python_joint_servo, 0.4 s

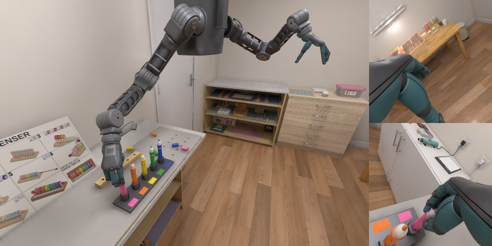R joints -36 14 64 84 58 -46 -31, 86 -728 124, 1 0 -100, 74 -68 1, 12, tips 15 33 124, 24 60 125, 6 61 125, -10 41 64. L joints 50 39 -42 118 38 -98 49, 542 168 477, 0 0 -100, -100 0 0, 96, tips 15 12 123, 21 -106 124, 4 -106 125, -13 -107 122. Torso joints 728. Base. Camera 548 -961 570, -53 73 -43, 81 58 -1
right.servo_j([-0.633, 0.239, 1.109, 1.462, 1.013, -0.808, -0.547])
right.gripper.move(0.012)
right.move_thumb(0.015, 0.033, 0.124)
right.move_index(0.024, 0.060, 0.125)
right.move_middle(0.006, 0.061, 0.125)
right.move_ring(-0.010, 0.041, 0.064)
left.servo_j([0.869, 0.684, -0.732, 2.052, 0.658, -1.702, 0.861])
left.gripper.move(0.096)
left.move_thumb(0.015, 0.012, 0.123)
left.move_index(0.021, -0.106, 0.124)
left.move_middle(0.004, -0.106, 0.125)
left.move_ring(-0.013, -0.107, 0.122)
torso.move(0.728)
base.move(0.000, 0.000, 0.000)

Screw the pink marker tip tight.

right.servo_j([-0.298, 0.044, 1.249, 1.621, 0.112, -0.943, 0.327])
right.gripper.move(0.000)
right.move_thumb(0.019, 0.062, 0.112)
right.move_index(0.021, 0.044, 0.119)
right.move_middle(0.005, 0.046, 0.118)
right.move_ring(-0.010, 0.041, 0.060)
left.servo_j([0.869, 0.684, -0.732, 2.051, 0.658, -1.701, 0.861])
